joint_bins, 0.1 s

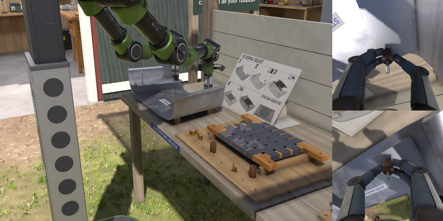R joints -32 45 44 25 -56 139, 645 184 878, 0 0 -100, -42 -91 0, 16, tips 0 -18 146, 12 15 146, -12 16 146. L joints 25 32 67 -22 -65 -144, 642 524 879, 0 0 -100, 54 84 0, 17, tips 0 20 145, 12 -15 146, -12 -15 146. Torso joints 646. Base. Camera -231 -1230 1401, 39 85 -36, 91 -42 -2

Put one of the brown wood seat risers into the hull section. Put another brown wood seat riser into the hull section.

128 128 129 128 128 128 46 128 126 128 128 129 128 128 129 128 128 128 128 128 128 128 49 128 130 128 128 127 128 128 127 128 128 128 128 128
